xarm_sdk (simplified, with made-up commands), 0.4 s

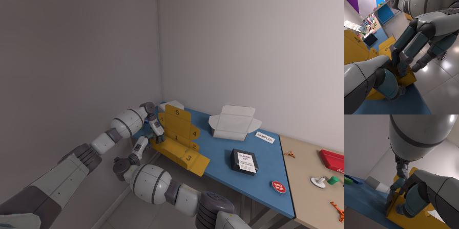R 668 310 951, 80 -22 -57, 55 -15 82, 30, tips 21 33 153, 30 85 155, 6 82 154. L 729 301 906, 5 16 -99, 33 93 17, 5, tips 21 -46 152, 30 -71 153, 6 -72 151. Base. Head 15 33. Camera 141 22 1547, 81 22 -54, 26 -97 0
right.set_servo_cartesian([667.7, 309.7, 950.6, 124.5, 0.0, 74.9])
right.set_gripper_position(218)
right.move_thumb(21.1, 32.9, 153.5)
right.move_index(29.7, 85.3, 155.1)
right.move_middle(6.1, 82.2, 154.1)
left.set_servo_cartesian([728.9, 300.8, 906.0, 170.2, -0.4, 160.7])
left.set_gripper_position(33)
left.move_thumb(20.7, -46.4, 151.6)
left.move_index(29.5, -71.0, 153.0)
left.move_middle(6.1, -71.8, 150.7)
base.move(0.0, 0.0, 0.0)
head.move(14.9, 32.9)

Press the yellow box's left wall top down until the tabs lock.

right.set_servo_cartesian([670.1, 308.2, 940.5, 124.8, 0.3, 74.8])
right.set_gripper_position(116)
right.move_thumb(21.1, 33.1, 153.5)
right.move_index(29.6, 78.5, 154.2)
right.move_middle(6.2, 82.4, 154.2)
left.set_servo_cartesian([728.9, 301.0, 904.1, 170.2, -0.4, 160.7])
left.set_gripper_position(0)
left.move_thumb(21.8, -69.5, 142.6)
left.move_index(29.3, -58.4, 148.1)
left.move_middle(6.9, -59.5, 144.1)
